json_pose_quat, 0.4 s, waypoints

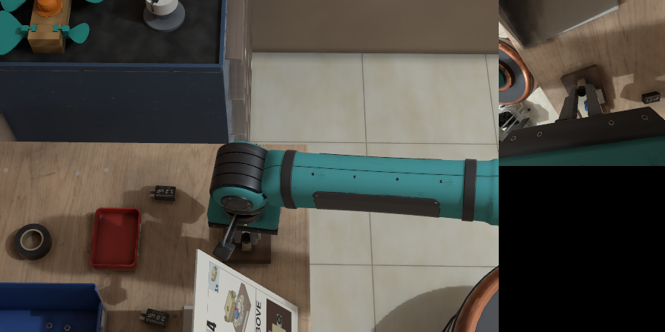R 730 -134 67, -1 0 -100, 99 -17 -1, 16. Camera 719 407 1363, 0 -46 -89, -100 3 -2
{"arm": {"position": [0.730, -0.134, 0.067], "rotation": [0.002, -0.765, -0.644, 0.003], "gripper": 0.016}}

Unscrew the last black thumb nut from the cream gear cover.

{"arm": {"rotation": [0.001, -0.394, -0.919, 0.003], "gripper": 0.011}}
